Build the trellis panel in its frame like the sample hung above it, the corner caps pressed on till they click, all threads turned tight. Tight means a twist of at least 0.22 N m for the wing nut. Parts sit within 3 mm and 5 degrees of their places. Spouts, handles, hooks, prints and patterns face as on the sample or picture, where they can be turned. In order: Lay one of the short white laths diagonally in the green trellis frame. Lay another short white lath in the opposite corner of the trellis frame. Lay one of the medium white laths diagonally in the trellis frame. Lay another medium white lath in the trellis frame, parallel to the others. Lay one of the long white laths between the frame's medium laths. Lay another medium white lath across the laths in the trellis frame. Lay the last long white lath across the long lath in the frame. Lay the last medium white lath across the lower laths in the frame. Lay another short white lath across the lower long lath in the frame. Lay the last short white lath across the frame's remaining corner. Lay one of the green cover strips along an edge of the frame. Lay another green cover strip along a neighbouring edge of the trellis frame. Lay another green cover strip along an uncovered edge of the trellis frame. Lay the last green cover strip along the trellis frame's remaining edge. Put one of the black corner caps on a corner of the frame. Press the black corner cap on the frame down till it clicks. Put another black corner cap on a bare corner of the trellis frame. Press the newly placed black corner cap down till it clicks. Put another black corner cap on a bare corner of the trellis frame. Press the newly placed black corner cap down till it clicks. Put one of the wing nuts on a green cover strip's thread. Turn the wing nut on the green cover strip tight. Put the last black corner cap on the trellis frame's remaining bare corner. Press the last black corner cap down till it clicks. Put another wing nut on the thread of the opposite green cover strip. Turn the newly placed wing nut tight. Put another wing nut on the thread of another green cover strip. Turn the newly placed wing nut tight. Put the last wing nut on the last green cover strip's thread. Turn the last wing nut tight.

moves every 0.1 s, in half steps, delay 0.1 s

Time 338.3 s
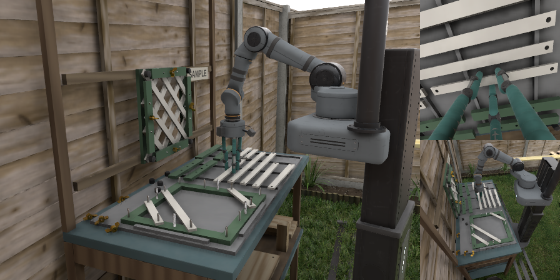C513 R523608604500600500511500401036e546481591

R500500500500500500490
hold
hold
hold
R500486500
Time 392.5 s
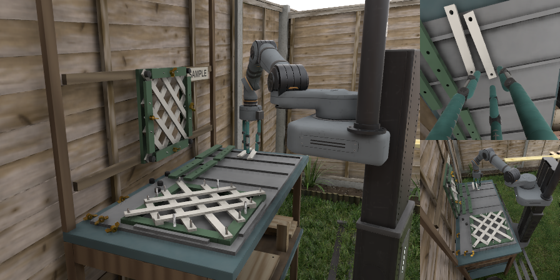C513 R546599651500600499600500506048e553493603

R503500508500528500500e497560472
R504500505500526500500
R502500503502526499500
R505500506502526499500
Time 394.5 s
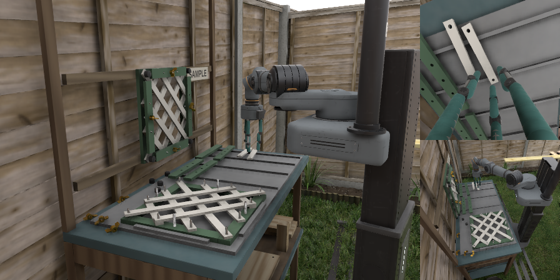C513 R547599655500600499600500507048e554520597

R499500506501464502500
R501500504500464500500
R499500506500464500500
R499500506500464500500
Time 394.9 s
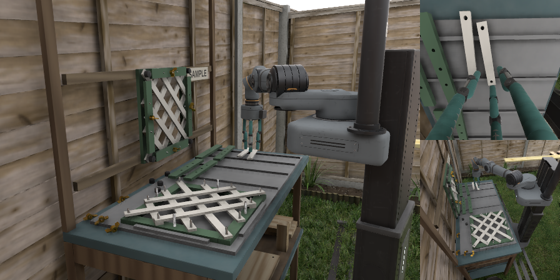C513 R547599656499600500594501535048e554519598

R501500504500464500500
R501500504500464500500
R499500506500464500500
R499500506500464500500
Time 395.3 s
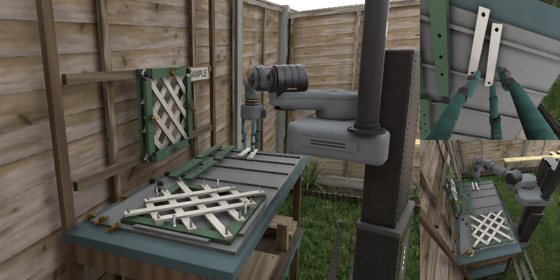C513 R547599657500600499581501559048e554517599

R501500504500464500500
R500500503500464500500
R501500504503464500500
R499500506503464500500
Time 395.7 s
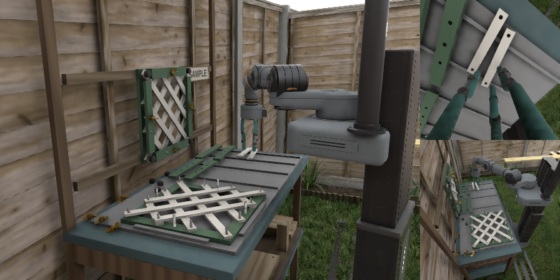C513 R547599658500600500561500579048e554516601

R501500504500464500500
R501500504500464500500
R499500506500464500500
R498500504500464500500
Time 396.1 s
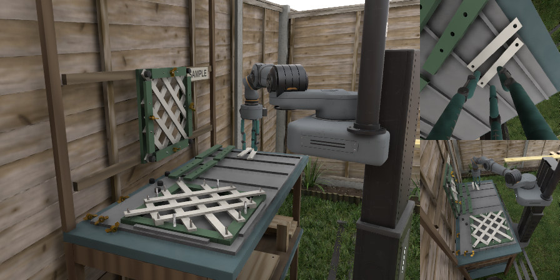C513 R547599659500600500536500593048e554514601

R501500504500464500500
R501500504500464500497
R499500506500464500500
R499500506500464500500
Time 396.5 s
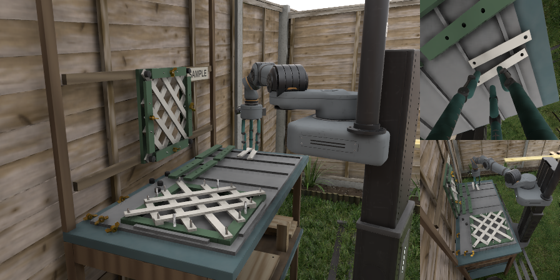C513 R547599660500600500509500600046e554513603

R501500504500464500500
R501502504500466500500
R500504503500472500500e500506503
R500506503500480500500
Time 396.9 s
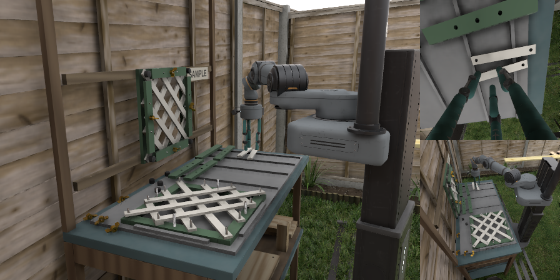C513 R547599661500600500482500598045e554512604

hold
R500502500500498500500
hold
hold
R500508500
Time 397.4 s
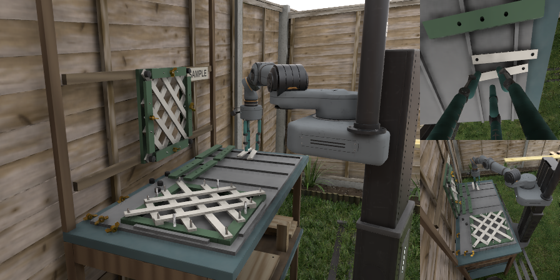C513 R547600662500600500476500597045e554513605

R501518502502500499500
R501526502
R500528500
R501524502
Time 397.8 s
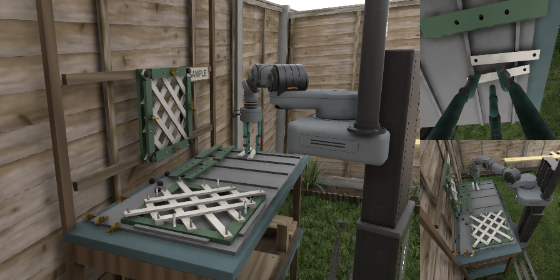C513 R547604662500600500476500597045e554516605

R500518503
R500510500
hold
R500500500
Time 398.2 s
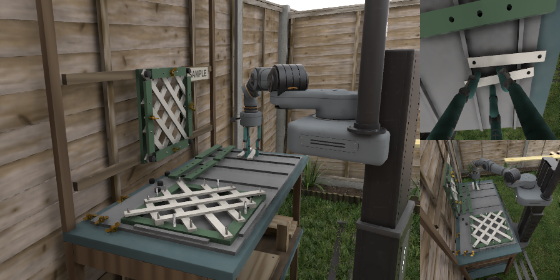C513 R547608662500600500476500597045e554518605

R500500500500498500460
R500500500500498500460
R500500500500500500460
R500500500500500500461
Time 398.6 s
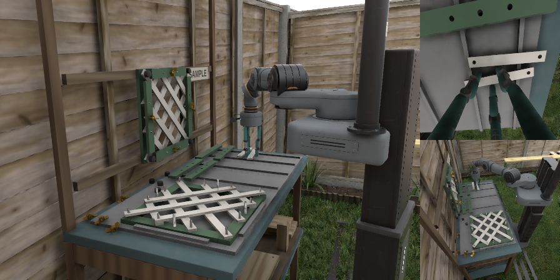C513 R547608662500600501475500597038e554518605

hold
hold
hold
hold
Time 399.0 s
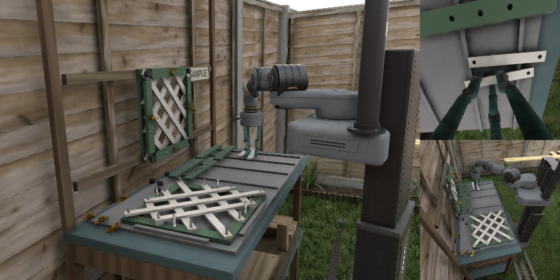C513 R547608662500600500475500597035e554518605

R500492500
R500482500
R499470498
R499464498
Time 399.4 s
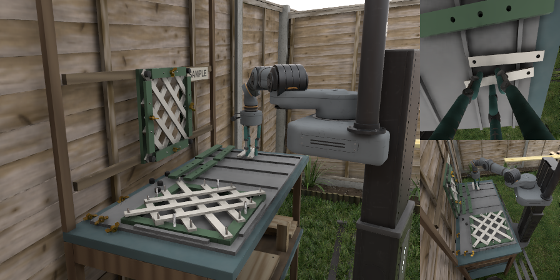C513 R547606662500600501475499597035e554516605

R500468500
R502478499
R501490502
hold
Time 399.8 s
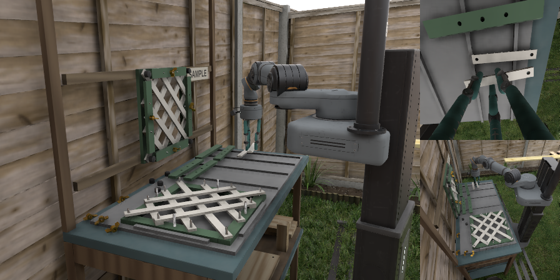C513 R547599662500600501475499597035e554512604

hold
hold
Re502474506
Re502456513
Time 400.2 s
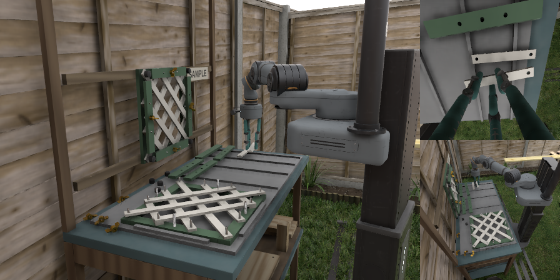C513 R547599662500600500475500597035e554512605

Re503452515
Re505458516
Re506458518
Re506460522
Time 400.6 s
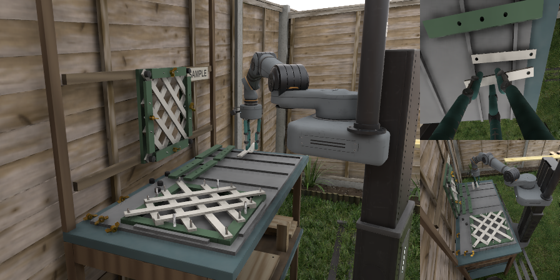C513 R547599662501600500475500597035e554502608

Re508464521
R500500500e508472521
Re510472520
Re511474522
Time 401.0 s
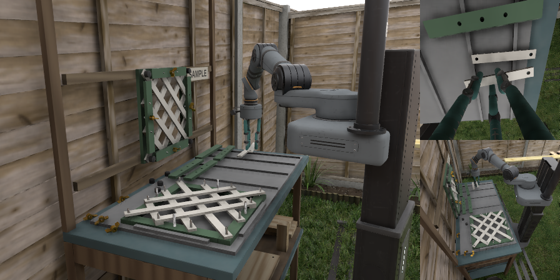C513 R547599662501600500475500597035e556494612

Re512476521
Re514480519
Re515486517
hold
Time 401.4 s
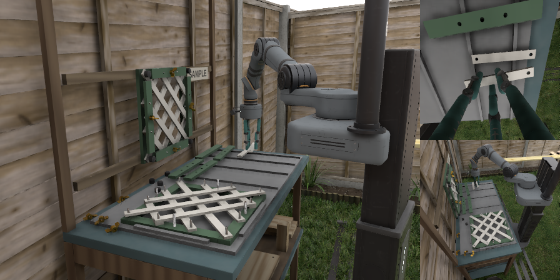C513 R547599662501600501475500597035e558489616

hold
hold
hold
R500486500
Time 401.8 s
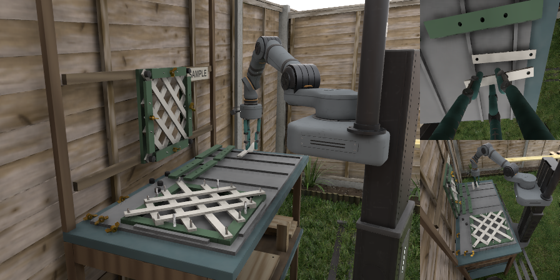C513 R547599662500600500475500597035e559488617

R498470497500498500500
R489456478498488501500
R478452459498478501500
R469468444499470498500
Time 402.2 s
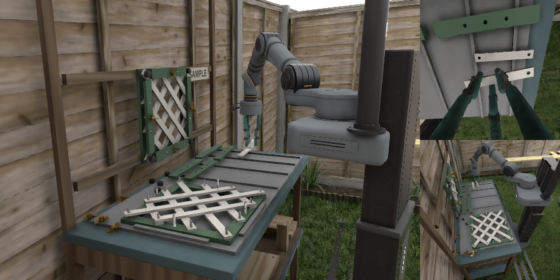C513 R546593660500600500471500596035e559483615

R462488434499464498500
R461500432499462498500
R461500432499462498500
R462500431498462501500
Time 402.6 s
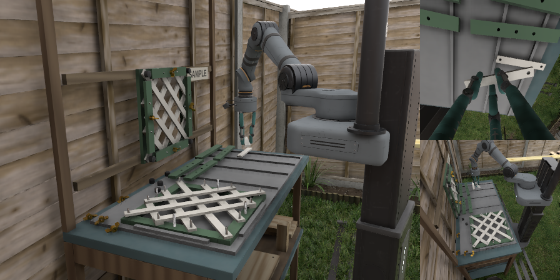C513 R539589646500600501448500585035e554474606

R462500431498464501500
R462500431499464498500
R461500432499462498500
R461500432498462501500
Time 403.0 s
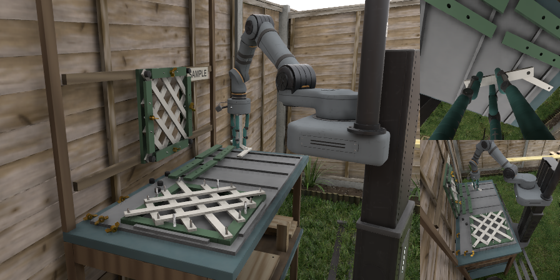C513 R530589631500600501426500567035e547469598

R463502433498462501500
R463500433500462500500
R462500431499462498500
R462500431497462500500
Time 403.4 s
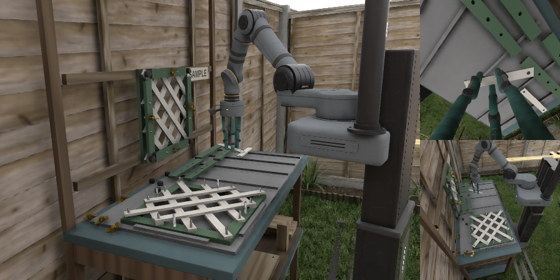C513 R522589616500600501409500542035e540466589

R462502431497464500500
R461500432498464501500
R461500432500462500500
R462500431500462500500
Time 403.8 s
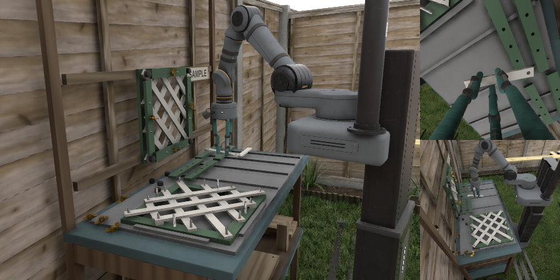C513 R513589601500600500401500515035e533464580

R462500431500462500500
R462500434498462501500
R462500434497462500500
R462502431499464498500
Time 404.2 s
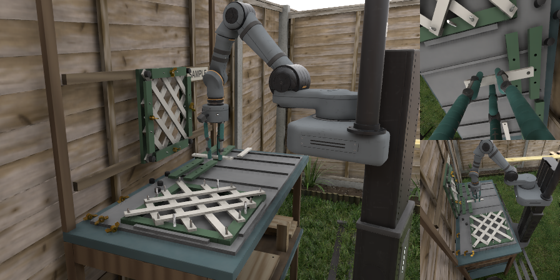C513 R505589586500600501401500485035e526463570

R462502431500464500500
R462500431498462501500
R463498433498462501500
R462500434498462501500
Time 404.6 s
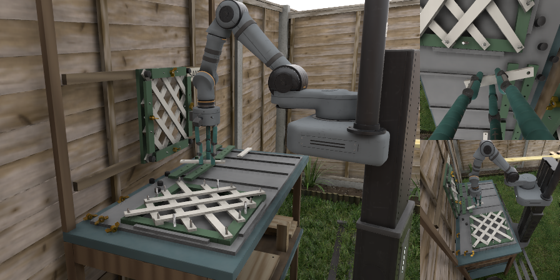C513 R496590571501600500409501458035e520463559

R461502432500462500500
R462500431500462500500
R462502434498464501500
R471518447498472501500
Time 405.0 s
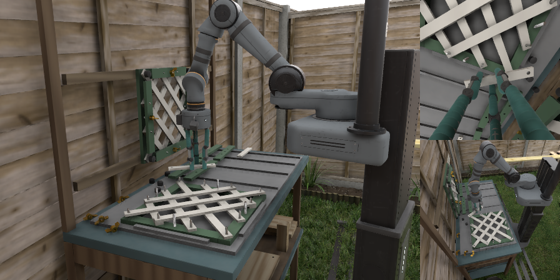C513 R488590556501600501426501433035e514463548

R480532465500480500500
R490532483
R496526495498496501500
R500514500
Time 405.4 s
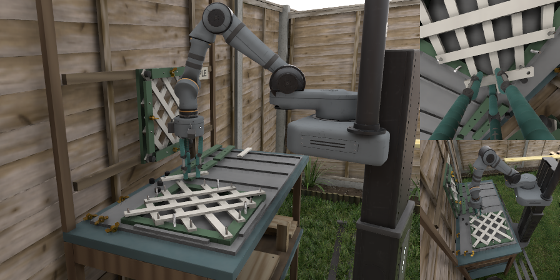C513 R483595547501600500437501422035e508468543

R501504502
hold
R500500500
hold
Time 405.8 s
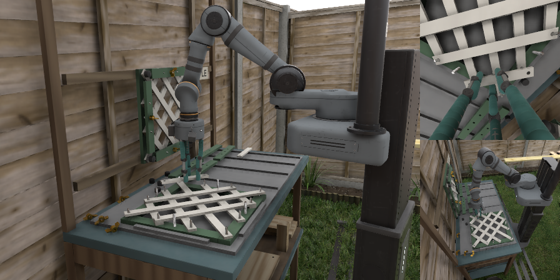C513 R483597547500600500438500422035e507469543

hold
R500508500501502502500
R499516498
R499520498
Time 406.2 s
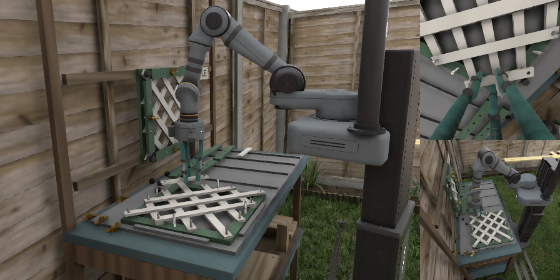C513 R483598547500600500437500422035e507470543

R500522500
R501524502
R500524500501500502513
R500516500
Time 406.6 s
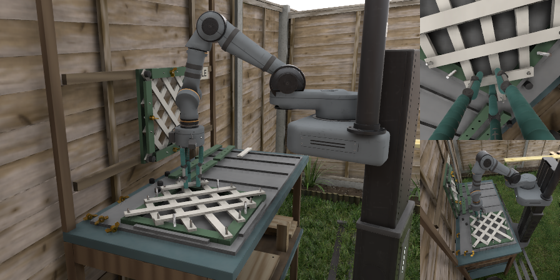C513 R483603547500600500437500422035e504473544

R500506500500500500500
hold
hold
hold
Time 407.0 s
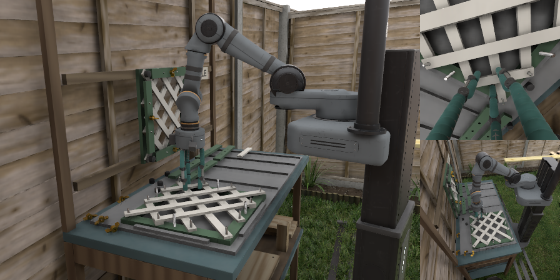C513 R483604547499600500437500422048e503475544

R500488500
R501474502
R505460506500498500500
R510454520500496500500
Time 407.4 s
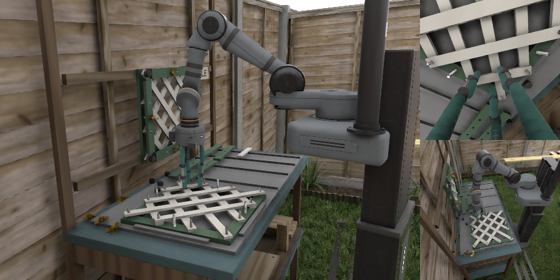C513 R483601548499600500437500422048e505473543

R524468550500492500500
R538488579499486498500
R542500595499482498500
R543502597500482500500
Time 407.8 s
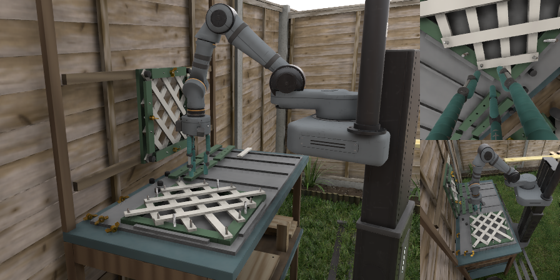C513 R489595560499600500444500417048e512467551

R547500595502484499500
R545498593502484499500
R544500594500482500500
R545502596500482500500
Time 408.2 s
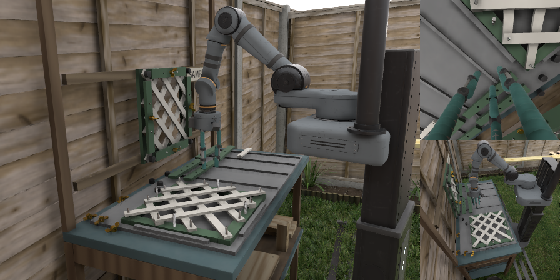C513 R499595581499600500455500411048e520467568

R545500596502482499500
R544500594502482499500
R544500594502482499500
R544500594502482499500
